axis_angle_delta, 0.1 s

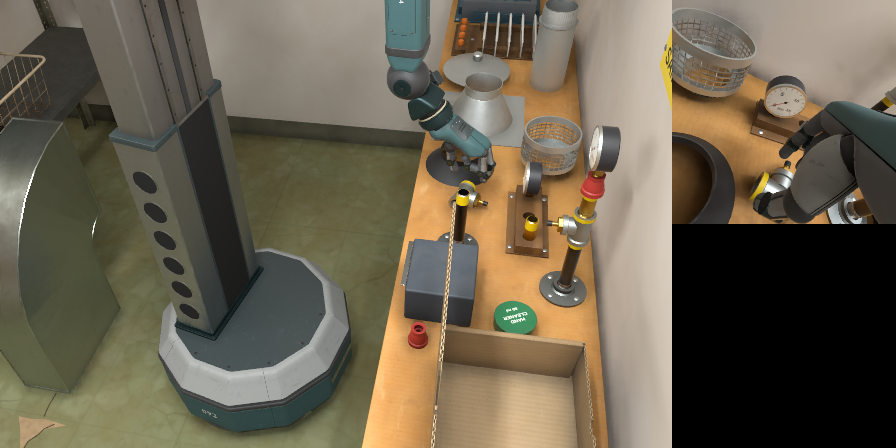R 570 43 62, 3 16 -99, 98 -17 0, 29, tips 15 16 125, 15 77 125, 6 43 74. Base. Camera 757 -920 862, -32 64 -70, 91 40 -5

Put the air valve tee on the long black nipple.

position: 0.0 0.1 -0.4; rotation: -0.50 0.41 0.76 0.4; gripper: 2.9; thumb: 0.0 0.0 0.0; index: 0.0 0.0 0.0; middle: 0.0 0.0 0.0
base: 0.0 0.0 0.0
